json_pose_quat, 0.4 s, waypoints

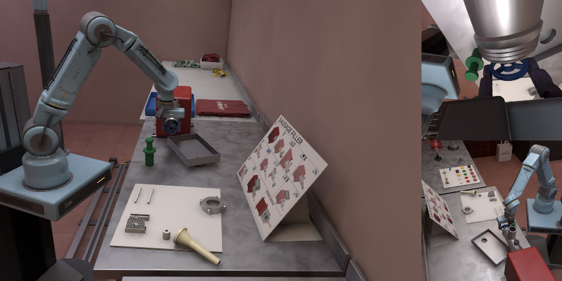R 349 357 973, 0 -1 -100, 92 39 -1, 52. Base. Camera 926 -817 1487, -28 88 -39, 94 33 7
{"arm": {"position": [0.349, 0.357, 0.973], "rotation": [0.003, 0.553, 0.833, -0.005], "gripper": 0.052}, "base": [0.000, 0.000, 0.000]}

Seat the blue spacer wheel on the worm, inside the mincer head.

{"arm": {"position": [0.346, 0.365, 0.973], "rotation": [0.002, 0.553, 0.833, -0.004], "gripper": 0.043}}
